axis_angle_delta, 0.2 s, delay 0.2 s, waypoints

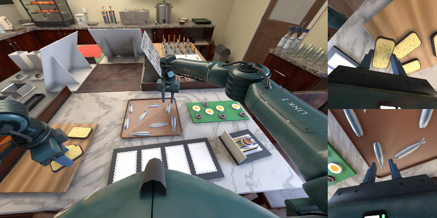R 596 -60 46, -1 -1 -100, 21 98 -1, 35. L 296 317 72, 1 0 -100, 76 65 1, 49. Base. Camera 110 -5 468, 70 -5 -71, -7 -100 0

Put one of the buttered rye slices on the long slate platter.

right position: 0.0 0.0 0.0; rotation: 0.25 -0.74 0.62 0.7
left position: -0.6 -11.7 -0.7; rotation: -0.03 0.02 1.00 33.2; gripper: 4.7
base: 0.0 0.0 0.0
